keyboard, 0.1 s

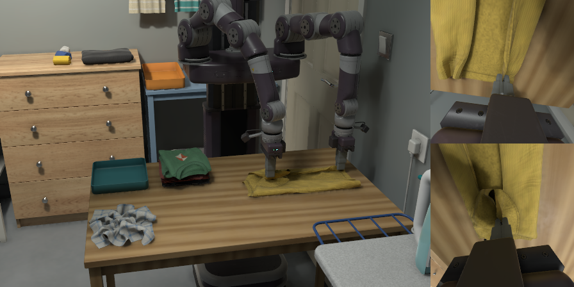R 181 749 1544, -1 100 1, 18 1 -98, 3. L 443 765 1633, 0 100 1, -19 -1 98, 3. Base. Camera 792, 0 38 92, 100 1 0

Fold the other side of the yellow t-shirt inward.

R> f2 z2 L> f1 z3
